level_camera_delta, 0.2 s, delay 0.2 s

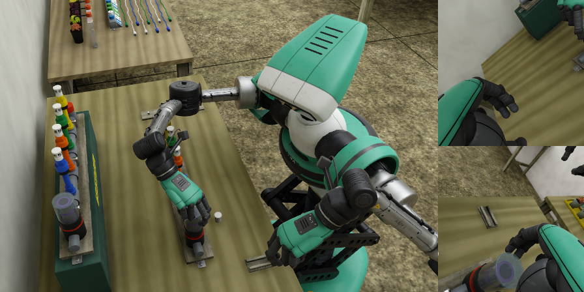R -75 867 706, 3 100 -2, 80 -4 -60, 55, tips 15 12 124, 24 81 125, 6 81 125, -10 40 66, -22 39 60. L 145 758 505, 0 100 0, 97 0 23, 35, tips 15 -22 124, 24 -72 125, 6 -72 125, -10 -40 66, -22 -39 59. Base. Camera 1001, 0 67 75, 100 1 0

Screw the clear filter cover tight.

R502502501500414500500t500500500i500500500m500501500r500500499l500500500 L500500500500500500501t500501500i500499500m500501500r500500499l500500500 B500500500
